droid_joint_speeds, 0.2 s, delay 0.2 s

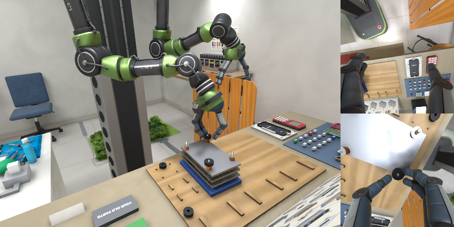R joints -33 2 90 -16 -55 -155, 481 7 108, 0 0 -100, -98 -21 0, 24, tips 0 -20 145, 12 23 147, -12 19 146. L joints 8 -17 127 -33 -86 -129, 372 320 221, 0 0 -100, 44 90 0, 126, tips 0 75 145, 12 -74 147, -12 -74 147. Torso joints 840. Base. Camera 857 -473 429, -71 60 -37, 66 75 -7

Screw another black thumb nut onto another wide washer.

[0.17, -0.03, 0.03, 0.12, 0.05, -0.20, 0.82, 0.000, 0.000, 0.000, 0.000, 0.005, 0.003, 0.000, 0.000, 0.000, -0.01, 0.00, 0.01, 0.00, 0.00, 0.00, 0.00, 0.000, 0.000, 0.000, 0.000, 0.000, 0.000, 0.000, 0.000, 0.000, 0.000, 0.001, 0.002, 0.00]
